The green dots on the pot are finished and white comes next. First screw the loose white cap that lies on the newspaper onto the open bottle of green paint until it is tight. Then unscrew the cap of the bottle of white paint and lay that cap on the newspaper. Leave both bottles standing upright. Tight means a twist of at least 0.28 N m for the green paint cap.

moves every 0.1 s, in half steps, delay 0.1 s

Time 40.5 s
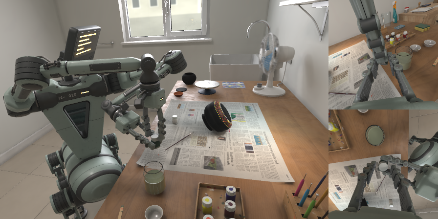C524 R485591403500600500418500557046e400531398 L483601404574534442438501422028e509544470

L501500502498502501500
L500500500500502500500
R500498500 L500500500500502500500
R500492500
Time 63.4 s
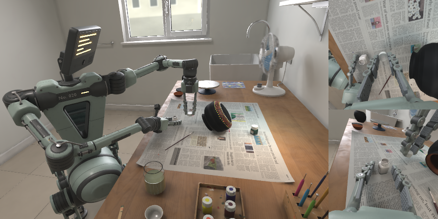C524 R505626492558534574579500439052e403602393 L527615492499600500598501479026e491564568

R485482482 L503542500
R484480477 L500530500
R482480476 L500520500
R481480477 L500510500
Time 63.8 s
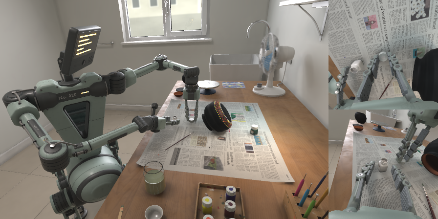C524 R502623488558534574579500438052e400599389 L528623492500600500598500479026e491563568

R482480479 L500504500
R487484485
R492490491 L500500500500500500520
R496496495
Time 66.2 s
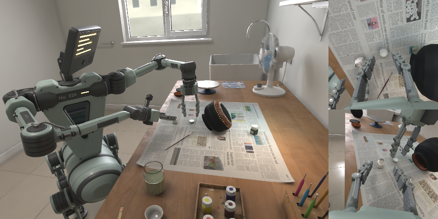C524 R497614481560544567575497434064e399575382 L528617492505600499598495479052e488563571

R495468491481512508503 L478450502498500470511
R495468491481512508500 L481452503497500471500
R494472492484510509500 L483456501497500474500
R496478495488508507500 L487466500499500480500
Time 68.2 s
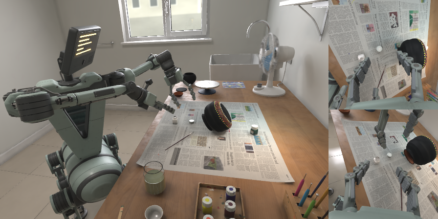C524 R495602478562564546566489426080e401553387 L521599493540591495589459480081e479563577

hold
hold
hold
hold
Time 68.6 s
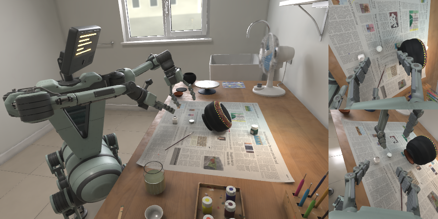C524 R495602478562564546566489426080e401553387 L521599493540591495589459480081e479563577

hold
hold
hold
hold
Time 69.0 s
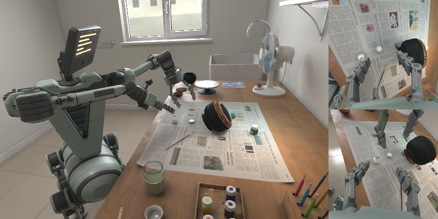C524 R495602478562564546566489426080e401553387 L521599493540591495589459480081e479563577

hold
hold
hold
hold
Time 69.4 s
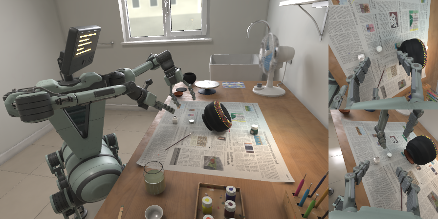C524 R495602478562564546566489426080e401553387 L521599493540591495589459480081e479563577

done
